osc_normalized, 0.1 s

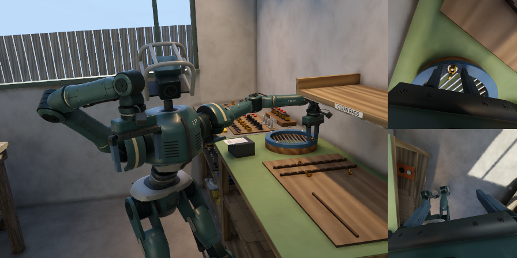R 383 -323 315, 0 0 -100, 0 -100 0, 110. L 213 751 76, 0 0 -100, -15 -99 -1, 42. Base. Camera 1108 -655 623, -78 56 -28, 60 80 -7

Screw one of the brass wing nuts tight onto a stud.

[0.000, 0.000, 0.000, 0.000, 0.000, 0.000, -1.00, -0.005, 0.002, 0.001, -0.002, -0.005, 0.332, 0.17, 0.000, 0.000, 0.000]
